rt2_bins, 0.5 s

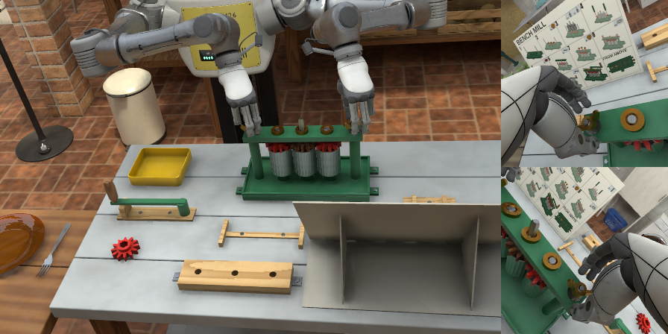R 577 135 190, 0 1 -100, 95 32 0, 46, tips 13 19 134, 25 82 135, 7 81 135, -11 44 71. L 592 383 191, 0 0 -100, -94 -33 1, 46, tips 13 -19 134, 26 -82 135, 6 -82 135, -11 -43 72. Camera 1725 369 1006, -76 -17 -63, -10 99 -14

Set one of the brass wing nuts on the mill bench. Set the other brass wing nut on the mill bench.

0 126 129 129 128 128 128 142 128 128 128 128 128 128 128 128 128 128 128 128 127 129 128 128 128 128 142 128 128 128 128 128 128 128 128 128 128 128 128
